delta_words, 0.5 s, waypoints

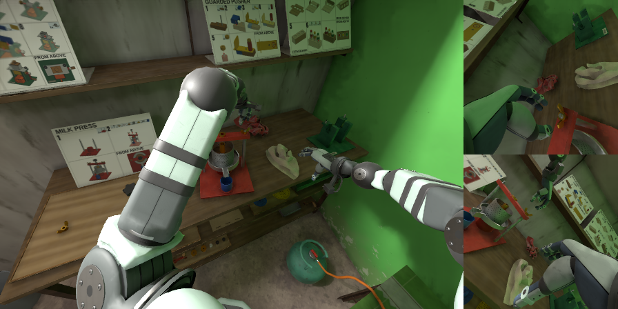R 279 460 420, -16 91 38, -34 -41 85, 81, tips 13 -10 103, 18 89 104, 3 90 105, -11 90 102. L 54 393 617, 0 100 0, -35 0 -94, 29, tips 3 -19 103, 22 -60 105, 5 -62 105, -8 -34 55. Base. Head 37 44. Camera 706, 0 69 72, 100 0 0

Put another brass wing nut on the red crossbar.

R right 0t500500500 L left 171 down 35 near 76 ccw 26 tipright 1 open 2t509502501i498498501m500500500r500500500 B500500500
